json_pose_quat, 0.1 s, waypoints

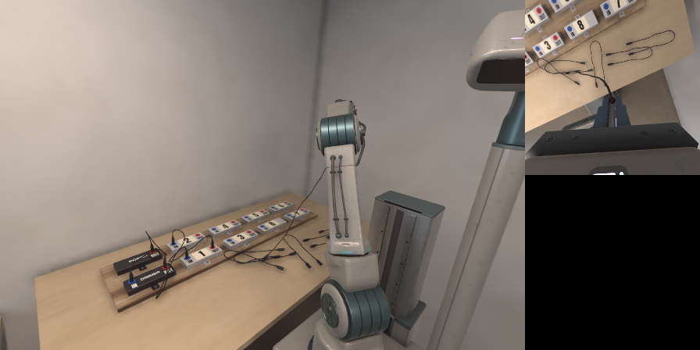R -332 -341 392, -1 -3 -100, -95 33 0, 11. Base. Camera 504 187 646, -63 -72 -30, -76 65 4
{"arm": {"position": [-0.332, -0.341, 0.392], "rotation": [0.015, 0.580, -0.814, 0.011], "gripper": 0.011}, "base": [0.000, 0.000, 0.000]}

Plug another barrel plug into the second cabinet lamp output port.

{"arm": {"position": [-0.354, -0.337, 0.391], "rotation": [0.011, 0.577, -0.817, 0.008], "gripper": 0.000}}
